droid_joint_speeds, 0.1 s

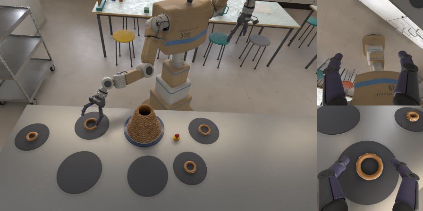R joints 36 28 77 71 24 -55 43, 253 -869 63, 27 -69 -67, -93 -37 1, 96, tips 0 -57 146, 0 56 146. L joints 155 -15 -146 63 -41 86 -95, 398 70 413, 1 0 -100, 0 -100 0, 126, tips 0 75 146, 0 -74 147. Torso joints 577. Base. Camera 971 -956 994, -49 41 -77, 56 82 8

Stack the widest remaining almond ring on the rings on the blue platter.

[0.02, -0.03, 0.28, -0.20, -0.28, 0.23, 0.05, 0.23, 0.000, 0.000, 0.000, 0.000, 0.000, 0.000, 0.00, 0.00, 0.00, 0.00, 0.00, 0.00, 0.00, 0.00, 0.000, 0.000, 0.000, 0.000, 0.000, 0.000, 0.000, 0.000, 0.000, 0.00]
